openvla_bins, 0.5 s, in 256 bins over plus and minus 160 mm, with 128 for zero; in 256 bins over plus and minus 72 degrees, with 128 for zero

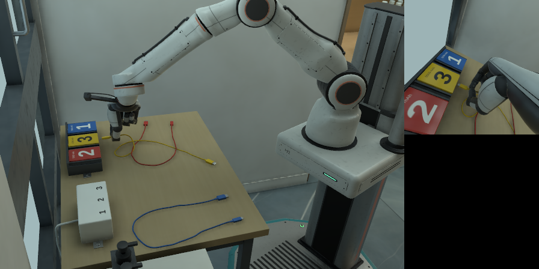R -303 12 1366, -17 87 47, -21 -50 84, 0, tips 23 58 154, 26 74 157, 9 65 88, -14 61 79, -31 59 72. Base. Camera 773, 4 -85 -52

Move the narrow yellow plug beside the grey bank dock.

128 128 128 140 126 131 0 129 131 126 129 125 126 128 128 128 128 128 128 128 128 128 128 128 128
